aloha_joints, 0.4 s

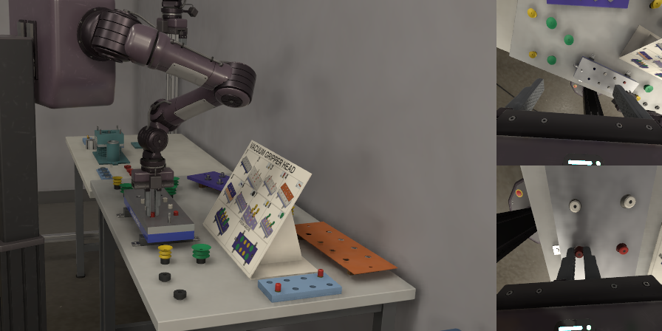R joints 69 27 -116 116 -66 -32 106, 258 -82 86, 0 0 -100, 95 -32 0, 13. L joints 146 28 -131 98 -75 45 148, 487 183 494, 0 0 -100, 0 -100 0, 110. Torso joints 927. Base. Camera -649 -1555 640, 63 74 -23, 77 -64 4
[2.544, 0.488, -2.294, 1.711, -1.307, 0.790, 2.584, 1.00, 1.203, 0.471, -2.019, 2.030, -1.146, -0.564, 1.843, 0.12, 0.927, 0.000, 0.000, 0.000]

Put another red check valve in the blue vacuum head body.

[2.544, 0.487, -2.294, 1.709, -1.307, 0.791, 2.583, 1.00, 1.198, 0.472, -2.022, 2.020, -1.136, -0.565, 1.830, 0.22, 0.927, 0.000, 0.000, 0.000]
